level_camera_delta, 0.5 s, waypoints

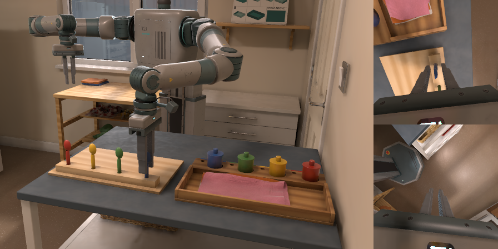R -528 317 1600, 0 100 -1, -89 0 -46, 16. L -108 438 954, 0 100 0, -29 0 -96, 36. Base. Camera 505, 1 30 95, 100 -3 0

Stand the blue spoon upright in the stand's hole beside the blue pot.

R500500500500500500500 L500501500500500500497 B500500500
